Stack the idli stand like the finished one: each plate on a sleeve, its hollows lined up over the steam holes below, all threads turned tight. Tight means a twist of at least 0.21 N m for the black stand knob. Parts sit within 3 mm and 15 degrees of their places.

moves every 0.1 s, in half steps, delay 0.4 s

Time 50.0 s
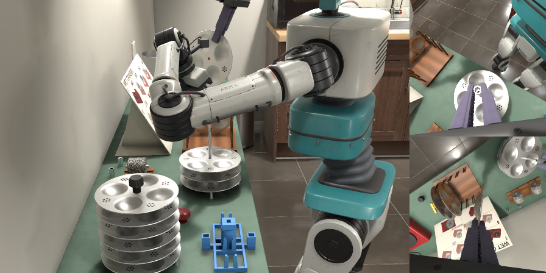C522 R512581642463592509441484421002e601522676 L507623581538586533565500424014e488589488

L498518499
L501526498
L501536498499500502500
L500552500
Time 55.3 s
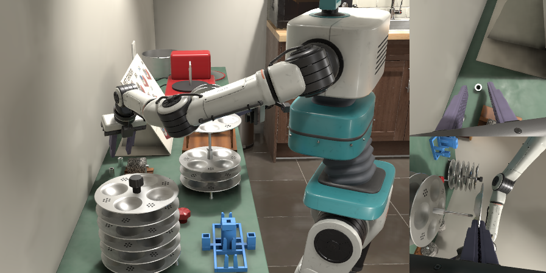C522 R516625592432501427500400499002e600586693 L433665613478587545590500543042e489600520

R500524500 L497530508
R500538500 L498520506500500500460
R500552500 L499510504500500500460
R499564502e479530487 L499504502500500500460
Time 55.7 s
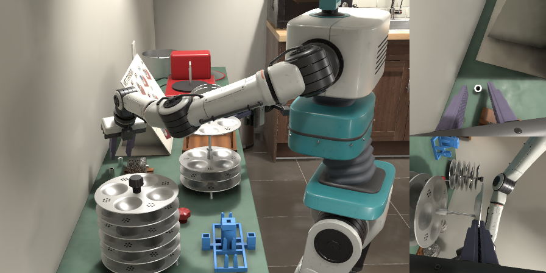C522 R516628592432500427500400500002e599588692 L433669615478587545590500543042e489601523

R498556499e481528487 L500500500500500500468
R498546499e491528489 L500500500
R499534502e501524492
R499522502501502498514e504516495 L500498500
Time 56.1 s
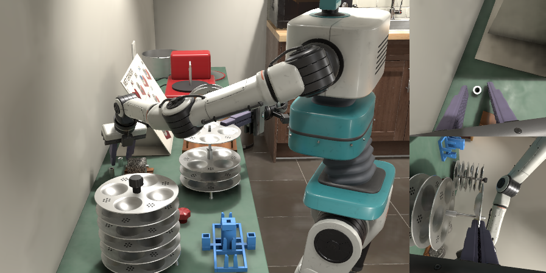C522 R516636591432500427500400500002e596592691 L432674616478587545590500543031e491603526

R500510500e505510497 L500486500
R500504500500500500500e503506499 L501470498
L508446501499508502500
L520426498499518502500
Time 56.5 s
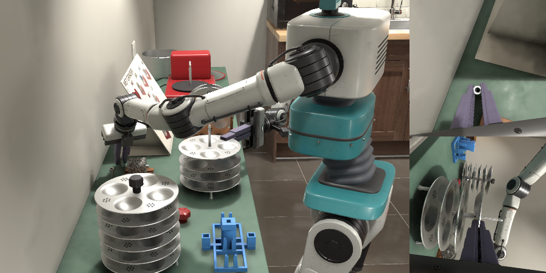C522 R516647591432500427500400500002e594598688 L432674616478587545590500543014e491603526

L542412489499530502500
R502500501 L566412478498540499500
R509500510 L584416469497546497500
R521500524 L592422463497546495500
